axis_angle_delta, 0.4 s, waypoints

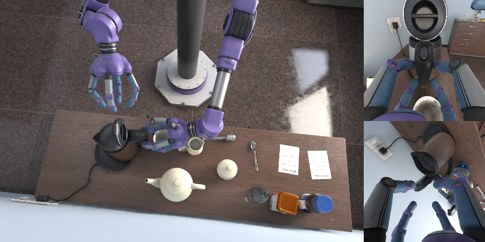R 621 -345 332, 77 -3 -64, 4 100 0, 70, tips 0 -45 179, 45 0 179, 0 45 179, -44 0 179. L 712 -256 148, 1 -95 -30, -71 -22 67, 54, tips 0 38 180, 40 -2 181, 0 -36 179, -36 0 179. Camera 978 -147 1232, -29 3 -96, 9 100 1

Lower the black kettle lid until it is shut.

right position: 0.0 0.0 0.0; gripper: 6.5; thumb: 0.0 0.5 0.2; index: 0.5 0.0 0.0; middle: 0.0 -0.4 0.1; ring: -0.5 0.0 0.0
left position: 0.0 -0.1 -0.1; rotation: 0.75 0.40 -0.53 0.1; gripper: 3.4; thumb: 0.0 -1.1 -0.5; index: -1.9 0.2 -0.7; middle: 0.0 1.5 -0.5; ring: 1.5 0.0 -0.6
